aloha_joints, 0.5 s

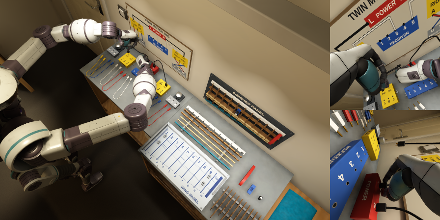R joints 108 26 -112 73 55 2 -16, 951 26 55, 75 13 -65, 1 98 20, 7, tips 19 40 152, 25 79 155, 9 55 79. L joints 101 31 -69 91 49 -83 55, 864 72 239, 0 0 -100, -100 -1 0, 0, tips 24 -49 134, 28 -67 135, 9 -56 79. Torso joints 469. Base. Camera 286 -821 1421, 30 31 -90, 70 -71 -1
[1.770, 0.547, -1.205, 1.593, 0.848, -1.447, 0.963, 0.00, 0.024, -0.049, 0.134, 0.028, -0.067, 0.135, 0.009, -0.056, 0.079, 1.888, 0.453, -1.960, 1.274, 0.956, 0.042, -0.280, 0.06, 0.019, 0.040, 0.152, 0.025, 0.079, 0.155, 0.009, 0.055, 0.079, 0.469, 0.000, 0.000, 0.000]

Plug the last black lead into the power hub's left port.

[1.771, 0.547, -1.205, 1.594, 0.847, -1.448, 0.964, 0.00, 0.026, -0.063, 0.126, 0.030, -0.054, 0.129, 0.009, -0.056, 0.079, 1.870, 0.494, -1.902, 1.337, 0.937, -0.001, -0.302, 0.12, 0.022, 0.033, 0.153, 0.023, 0.082, 0.155, 0.008, 0.055, 0.090, 0.469, 0.000, 0.000, 0.000]
